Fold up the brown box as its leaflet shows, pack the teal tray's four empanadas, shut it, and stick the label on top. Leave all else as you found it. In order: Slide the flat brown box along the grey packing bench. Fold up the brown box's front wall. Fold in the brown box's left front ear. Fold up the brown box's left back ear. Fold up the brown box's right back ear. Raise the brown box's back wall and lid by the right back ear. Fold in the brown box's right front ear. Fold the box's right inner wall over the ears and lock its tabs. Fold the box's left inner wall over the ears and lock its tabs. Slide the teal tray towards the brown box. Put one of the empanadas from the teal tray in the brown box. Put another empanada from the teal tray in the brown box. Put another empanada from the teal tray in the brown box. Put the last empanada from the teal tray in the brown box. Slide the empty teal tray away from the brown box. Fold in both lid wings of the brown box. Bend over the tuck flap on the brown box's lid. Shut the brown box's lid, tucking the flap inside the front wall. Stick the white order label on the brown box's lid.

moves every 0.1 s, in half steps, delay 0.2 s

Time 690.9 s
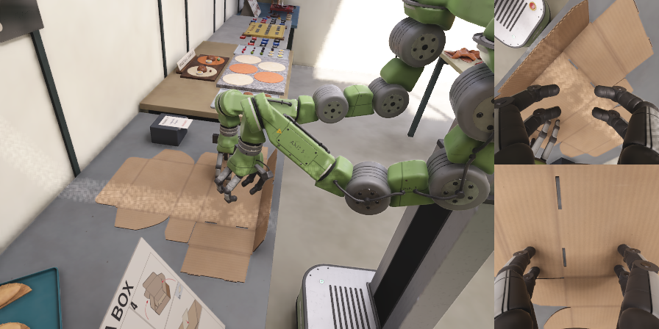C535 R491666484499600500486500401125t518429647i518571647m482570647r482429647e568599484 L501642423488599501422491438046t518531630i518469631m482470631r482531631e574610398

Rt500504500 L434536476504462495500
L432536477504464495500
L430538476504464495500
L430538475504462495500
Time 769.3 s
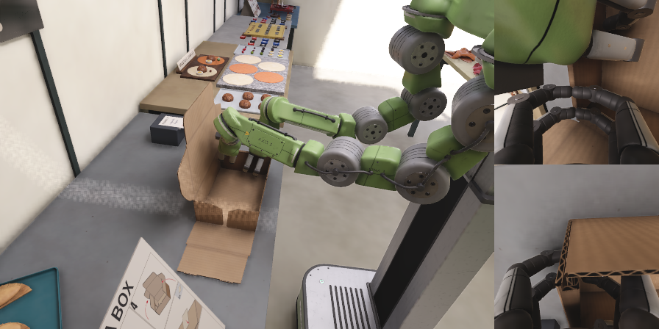C535 R512667485476597503481498402013t518485631i518514631m482514630r482485631e602615484 L494651489501577564475562426000t519501625i518488627m482493630r482505629e560603412

Rr500500499 L510500488
L493508508502500501500m500507497
hold
Lm500507496
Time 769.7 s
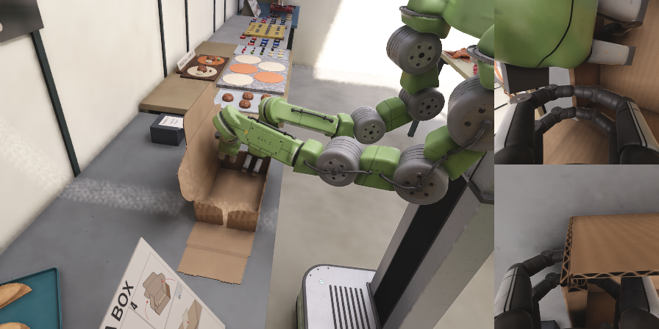C535 R511668486477597503480498402013t518486631i518514631m482514630r482485631e602616484 L494650488502578563476561424000t519503629i518491630m482494631r482505630e560603412

Rr500501500 Lt500497498i500508497r500494496
Rr500502500 L504502499i500508496m500508495r500493496
Rr500503499 Lt500495497i500509495m500509495r500492495
Ri500499500r500502499 Lt500498498i500505497m500506496r500496497
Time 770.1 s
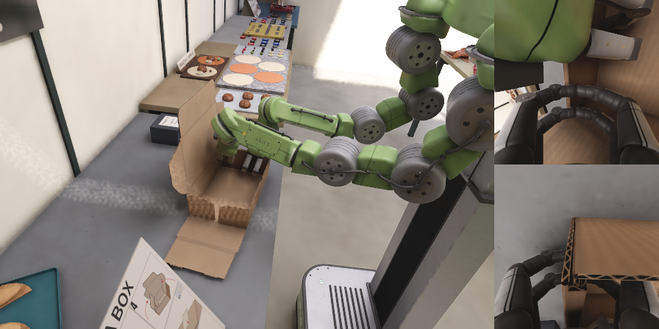C535 R511668486477597503480498402013t518485631i518514631m482514630r482483631e602615484 L493651489501577564476562426000t519506630i518494630m482494631r482505630e560603412

Rt500505500i500495500m500495500 L505490491t500500499i500503498m500504497r500498498
Rr500501499 L508470480t500501500i500500499m500501499r500500499
Ri500495500 L509462471t500507501i500493500m500493500r500506500
Rt500499499i500500499 L506470473498500499500t500504500i500495500m500495500r500505500
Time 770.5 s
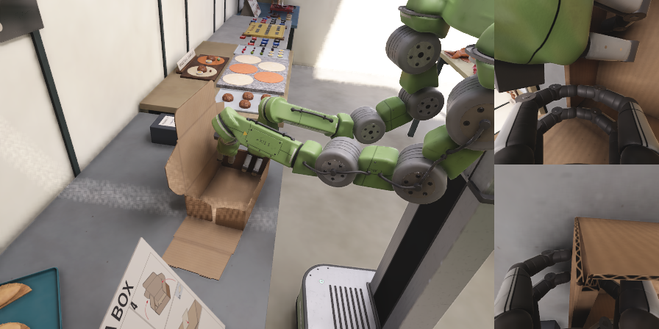C535 R511668486477597502480498402011t518486631i518513631m482514630r482484631e602615484 L493651489501577564476562426000t519506630i518494630m482494630r482506630e560603412

Rt500504496i500492495m500494496r500508496 L506478475t500503500m500496500
R501500498502500499500t500508494i500486491m500489493r500514493 L503484476498500499500r500501500
R500498500t500504498i500493497m500495497r500506497 L504488472496500501500t500495500i500504500m500504500r500496500
R500496500504500499500t500499502i500501502m500502502r500498501 L502484467494500500500t500498500i500501500m500501500r500499500
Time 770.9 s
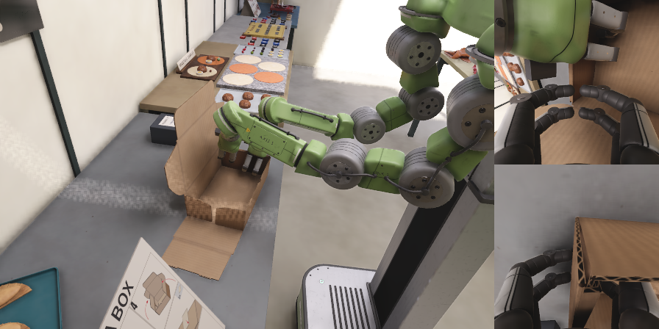C535 R511668485477597502480498402007t518488630i518511631m482509630r482485630e602615484 L494644484501577564476562425006t519511630i518489630m482489630r482511630e562602409

R500496500t500498501i500502501m500503501r500496501 L502486446487500500500t500500501i500499500m500499500
R499496498504500499500t500499500i500499500m500502501r500499501 L499484420479498502500i500499500m500499500
Rt500506496i500491494m500493496r500509496 L499488401471498499500t500503500i500497500m500497500r500503500
R501498498t500512492i500483489m500485491r500517491 L499488393468498501500t500501500i500499500m500499500r500501500
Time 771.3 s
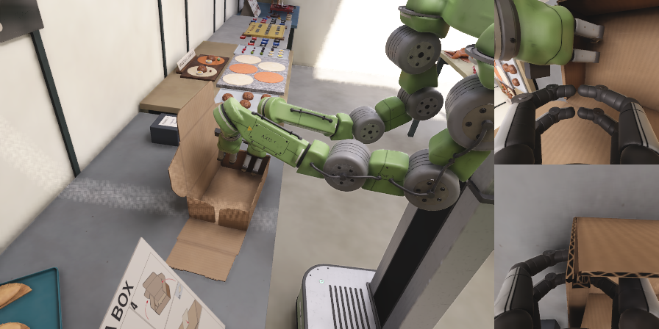C535 R511667486478597505480500402008t518487631i518512631m482510630r482484631e601615484 L494641474500581558476557421003t519509631i518490630m482490630r482510630e563601406

Rt500514490i500480486m500481487r500520487 L499490395468498501500t500504499i500496500m500496500r500504500
Rt500513492m500483489r500519489 L498490397468496501500t500501500i500499500m500499500r500501500
L498492410471496499500t500503500i500497500m500497500r500504500
Rr500518489 L499494427477498499500
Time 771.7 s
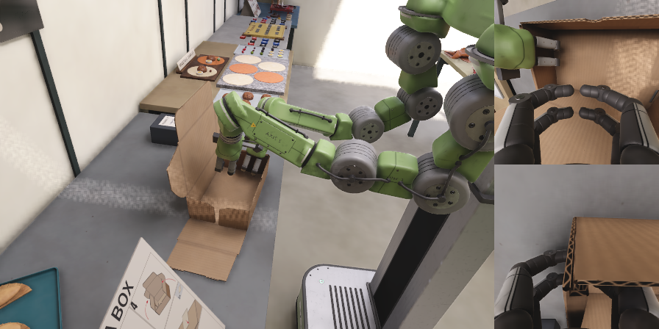C535 R510667486478597506480501402004t518489630i518510630m482508629r482487630e601615484 L493639453498592540477539411009t519512630i518488630m482488630r482512630e565599402

L500496452484500499500i500498500m500498500r500502500
hold
R502500501500500500500 L502500494
hold
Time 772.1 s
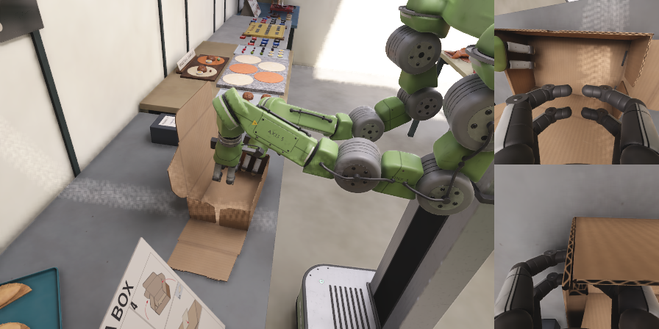C535 R510667485478597506480501402004t518490630i518510630m482508629r482487630e601615484 L493638439498596527479526406013t519514631i518486630m482486631r482515630e566596399

hold
R502498499
hold
R502498499
L502498501
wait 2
R503498503 L502500499
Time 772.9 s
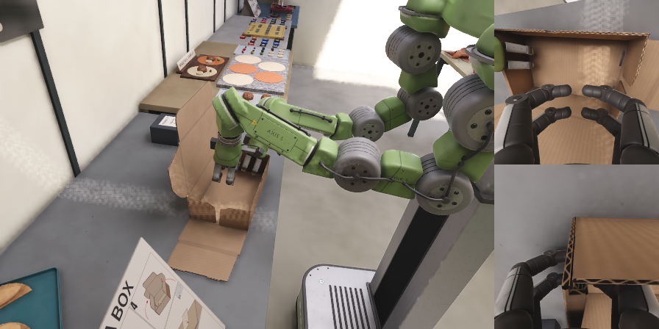C535 R510667486478597506480501402004t518489630i518510630m482508629r482487630e601615484 L493638439498596526479525406013t519514631i518485630m482485631r482515630e566596399

R508498523 L504504499496500499500t500502500i500498500m500498500r500502500
R511498545 L506510502494498500500t500503500i500497500
R514498565500498500500 L507512504492498500500t500504500i500496500m500497500r500503500
R516498576 L508514502490500499500t500502500i500498500
R518498579 L508512502490500497500t500503500i500497500m500496500r500503500
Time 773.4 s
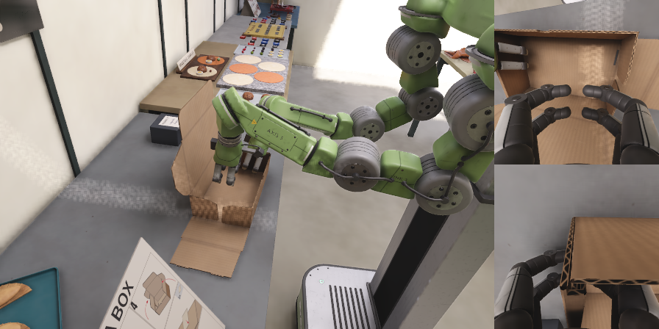C535 R511667490478597506480501402004t518489630i518510630m482508629r482487630e602615485 L493639439498597524479523405016t519516630i518484630m482484631r482516630e566596400

R516498578502498501500 L508512502492500498500m500498500
R516498578 L506512500492500500500t500504500i500496500m500496500r500504500
R516498576502498501500 L506514500492500500500t500502500i500498500m500498500r500502500
R516498576 L506514500492500500500t500503500i500496500m500496500r500504500
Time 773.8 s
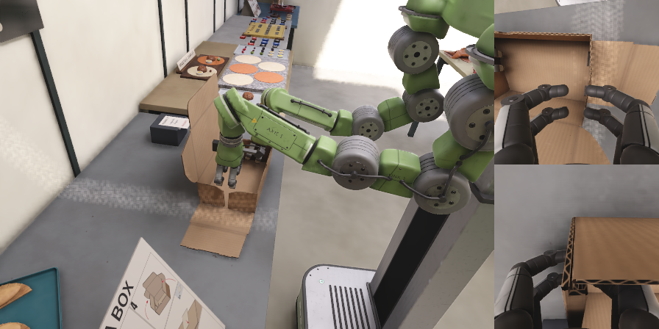C535 R514667506478597505482501402004t518489630i518510630m482508629r482488630e603616487 L494642440500598518480518404023t519519630i518481630m482481631r482519630e565596402

R516498578501498498500 L506516500490500497500i500498500m500498500r500502500
R516498578 L504518499490500497500t500503500i500496500m500496500r500504500
R516498578502498501500 L504520499492498500500
R516500576502498501500 L505526497i500498500m500498500
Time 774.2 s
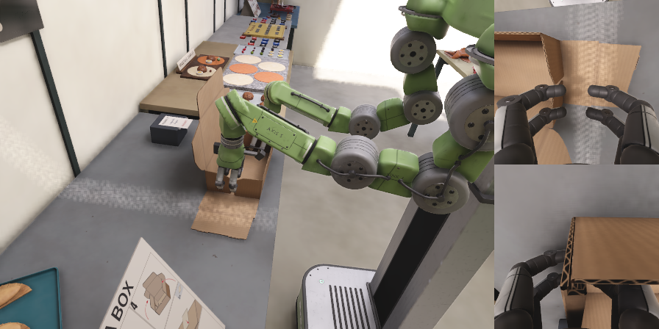C535 R517667522478597505483501401004t518489630i518510630m482508629r482488630e602616490 L495645440501599512480512403029t519522630i518477631m482477631r482522631e565597403

R515498574 L506532495
R514496565 L502536492
R511498552502498501500 L500536492
R506498529 L500534494
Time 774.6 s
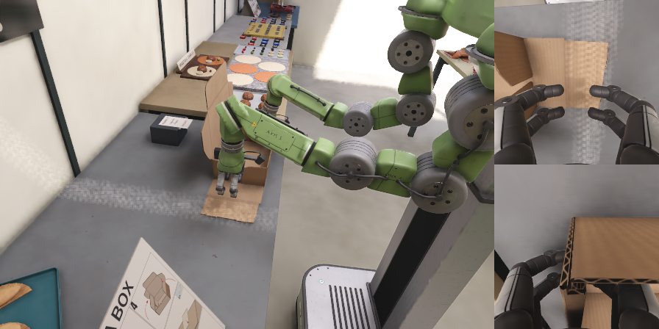C535 R520667538478597504485501401004t518489630i518509630m482508629r482488630e600615495 L496651439501600508481508402034t519525630i518475631m482475631r482525631e566599404

R503498509 L500534494
L500534492
L502530492
L502518494
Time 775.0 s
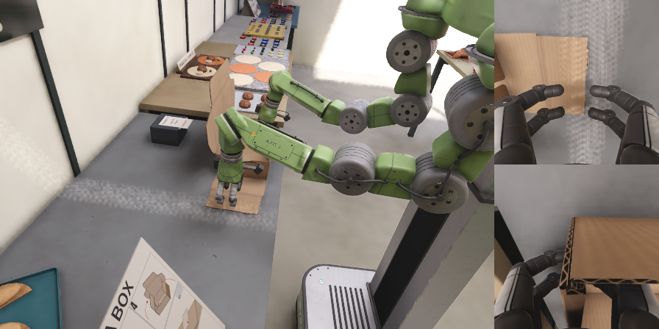C535 R522667545478597504486501401004t518489630i518509630m482508629r482488630e598615498 L496659438501600508481508402034t519525630i518475631m482475631r482525631e566602403

hold
Rt500513490r500517490
L502500499
hold
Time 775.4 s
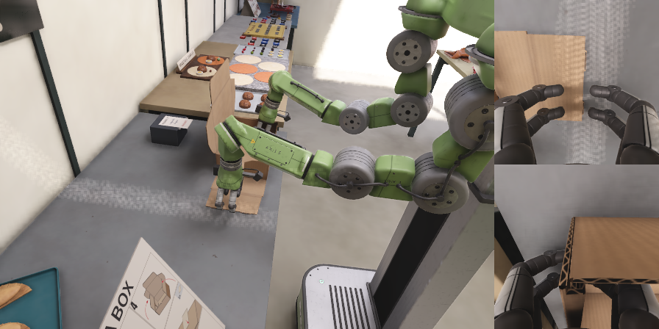C535 R522667545478597505486501401004t518489630i518509630m482508629r482488630e598615498 L495663437501600508480508402034t519525630i518475631m482475631r482525631e566604403

hold
hold
L503498497
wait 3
L507516498
L511534499500498500500
L511538497
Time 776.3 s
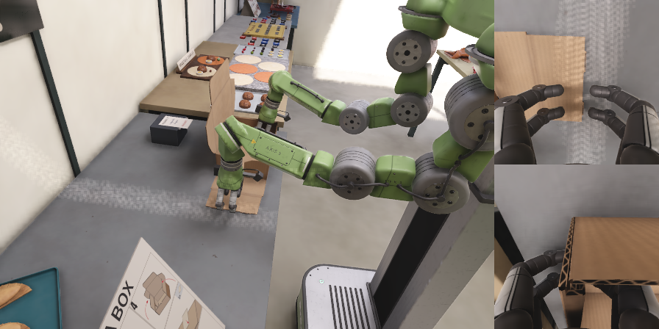C535 R522667545478597505486501401004t518489630i518509630m482508629r482488630e598615498 L496663437501600508480508402034t519525630i518475631m482475631r482525631e567604403

L507524498
L507518498
L506512500500498500500
L506508506
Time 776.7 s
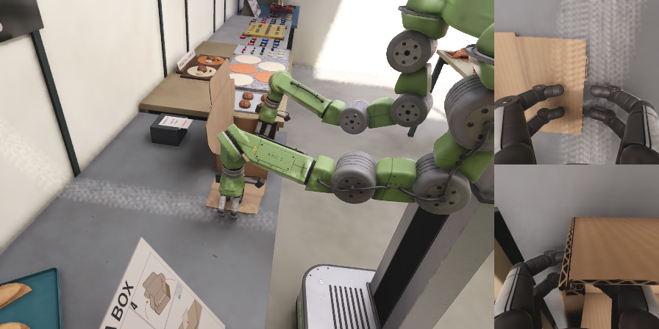C535 R522667545478597505486501401004t518489630i518509630m482508629r482488630e598615498 L497669437501600508481508402034t519525630i518475631m482475631r482525631e568607402

L507504512502500499500
L505500512513500498500
L504496507525500495500t499501501
R501498498501500498500 L504490501533500493500
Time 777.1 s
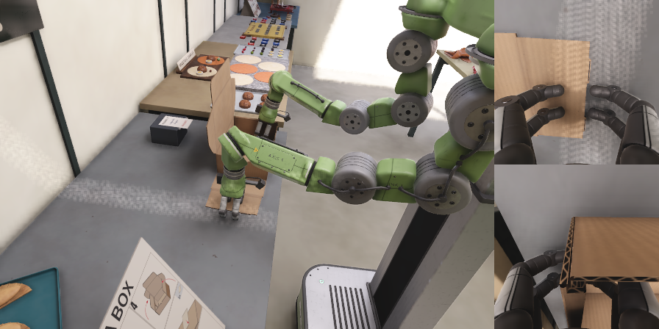C535 R522667545477597505486501401004t518489630i518509630m482508629r482488630e598615498 L498671438501600508482508402033t519524630i518475630m482475630r482525630e568608403

L503484497537500495500
L501470498537500495500
L501454502533500493500
L502442513531500495500
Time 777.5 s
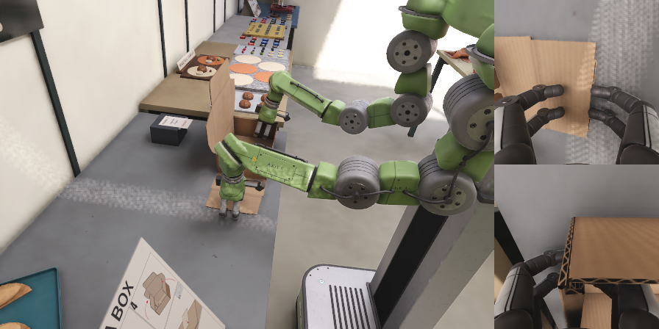C535 R522667545478597505486502401004t518489630i518509630m482508629r482488630e598615498 L498669440505596528483528406035t518526631i518475630m482475631r482525630e569608398

L508442523528500496500
L509446532524500497500t501495498i500504499m500504499r500495499
L509454538518500495500t501493498i500506498m500506498r500493498
L509468540512500495500r500493498
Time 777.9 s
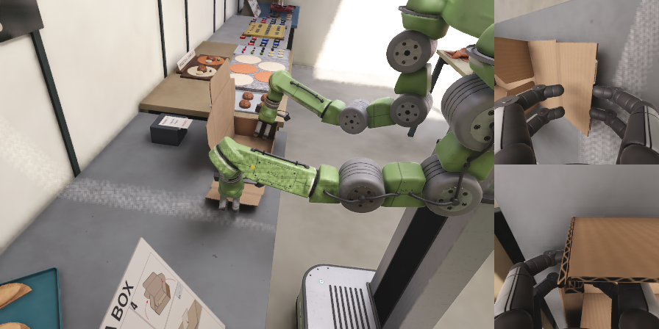C535 R522667546478597505485502401004t518489630i518509630m482508629r482487630e598615498 L499658442508587548484549414038t518528631i518475630m482475631r482527631e569606395

L509480540507500498500t500495499i500505498m500505498r500494498
L510492541502500501500t500496500i500504499m500505499r500495499
L510504543496500501500t500497500i500505498m500505498r500495499
L509516538487500500500t500498501i500505499m500505499r500496500
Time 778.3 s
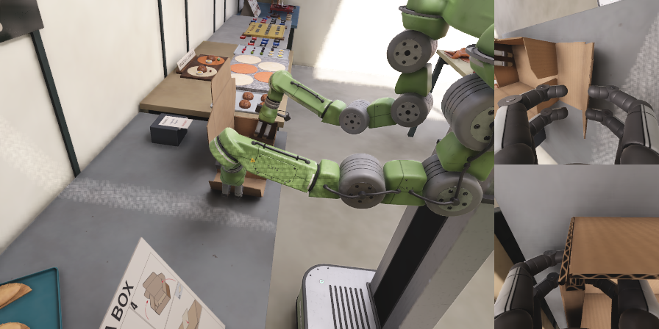C535 R522667546477597505485502401004t518489630i518509630m482508629r482487630e598615498 L500650449509583555485556419025t519521628i518481629m482481629r482520628e569604396

L508526534482500503500t500499502m500504499
L508534528478500504500t500500504i500504500m500504500r500499503
L508534521474500503500t500497501i500504500m500504500r500501504
L506522514476500503500t500498501i500501501m500501501r500500502
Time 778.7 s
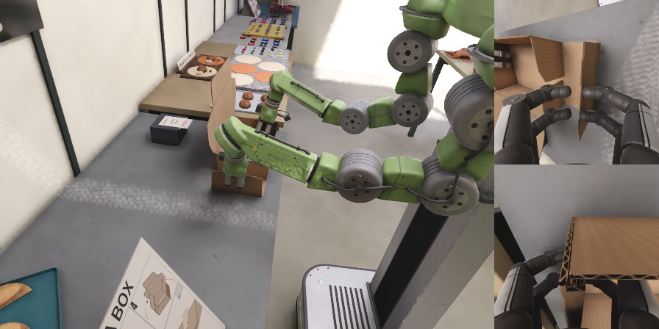C535 R522667545477597505485502401004t518489630i518509630m482508629r482487630e598615498 L501651456508586551485552416014t519515626i518485627m482486627r482512624e568604400

L505516510482500505500t500498500i500501501m500501501r500498501
L505510504491500503500t500498501i500501501m500501501r500498501
Li500502500m500502500r500497500
Lt500498500
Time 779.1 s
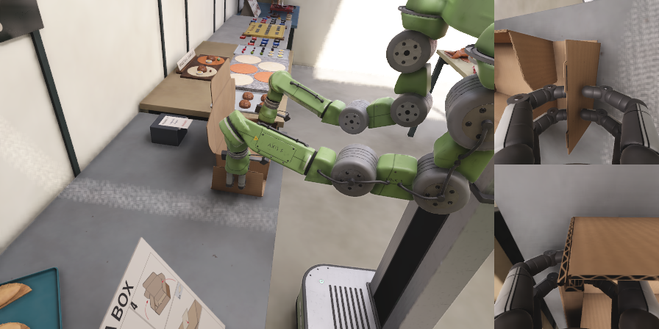C535 R522667545478597505485502401004t518489630i518509630m482508629r482487630e598615498 L502657460506593535483536408010t519514629i518488628m482489628r482513628e568603405

Lt500497500i500504500m500504499r500496500
Ri500481486r500516491 L500500500t500497499i500504499m500505498r500496499
Lt500496499i500505498m500506498r500495499
L502500501500500500500i500506497m500506497r500494498
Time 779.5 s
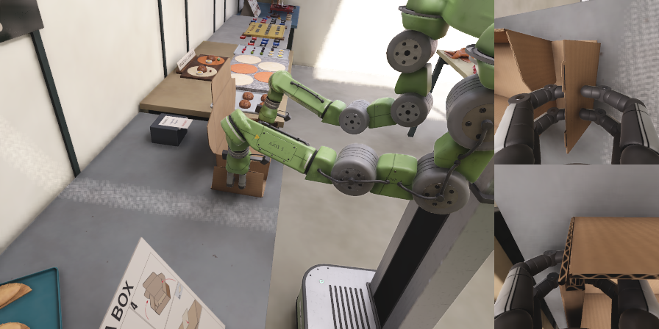C535 R522667545477597505485502401004t518489630i518509630m482508629r482487630e598615498 L502658460505594534483534408007t519512629i518489629m482489629r482511628e568603405

hold
Li500505497
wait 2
L502476507504500499500
L504450516509500499500
L507432531515500498500
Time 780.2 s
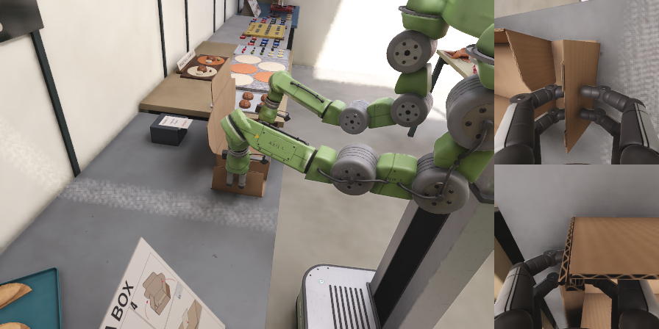C535 R522667545477597505485502401004t518489630i518509630m482508629r482487630e598615498 L502658460505594533483534407006t519512629i518490629m482490629r482511628e568603405

L512430550524500497500
L516438565529500494500
L515450576529500494500
L515466574522500496500t500497501i500509494m500510493r500496500
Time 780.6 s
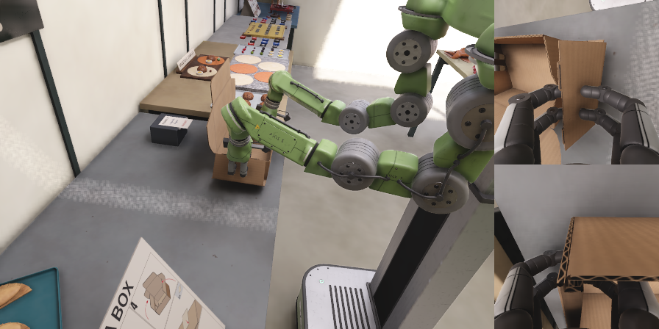C535 R522667545478597505485502401004t518489630i518509630m482508629r482487630e598615498 L503648464506592539483540410008t519512629i518488630m482488631r482511628e568599406

L512478562516500496500
Rt500514489m500483489 L506490529507498498500
L501498496498498501500
L498502479491500501500
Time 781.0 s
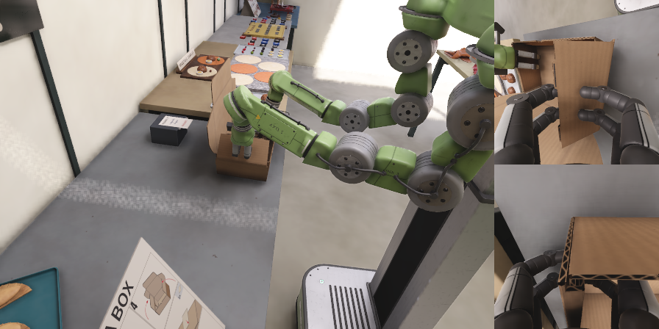C535 R522667545478597505485502401004t518489630i518509630m482508629r482487630e598615498 L505638479509584553484554417010t519511626i518485632m482485632r482510626e566597409

L498500479489500501500t500498501i500510494m500511494
L496494474485498502500t500499501i500507496m500508496r500499501
L495488467480498504500t500503502i500501498m500502498r500503502
L497482463475500505500t500506502i500495500m500495499r500507503
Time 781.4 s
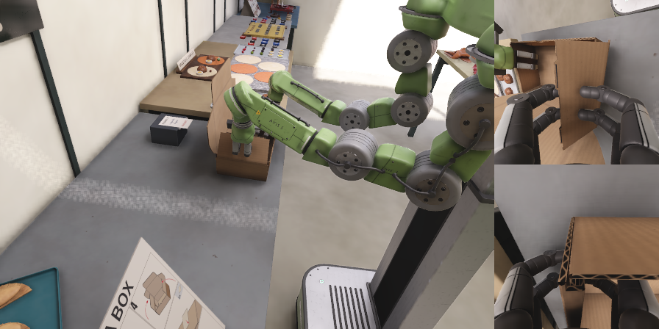C535 R522667545478597505485502401004t519489630i518509630m482508629r482487630e598615498 L505637478509587549484550415009t519511628i518486631m482486631r482510627e566596410

L497478461475500505500t500504502i500496501m500496500r500505503
L497480463478500504500t500507501i500492501m500491501r500510502
L497486463480500502500t500502500i500498500m500497500r500505501
L495490463484500504500t500506500i500493500m500493500r500507500
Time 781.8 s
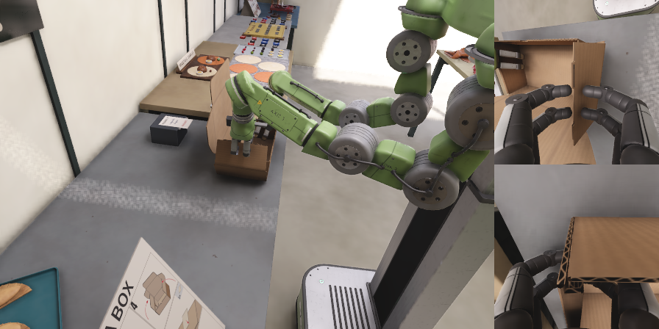C535 R522667545478597505486501401004t519489630i518509630m482508629r482487630e598615498 L504635471506593535483536408015t519516630i518485630m482485630r482515630e566592410

L494492458484500504500t500501500i500499500m500499500r500500499
L495494456485500502500t500506500i500493500m500494500r500505499
L494498452487500502500t500501500i500499500m500499500r500501500
L492506437t500507501i500493500m500493500r500506500
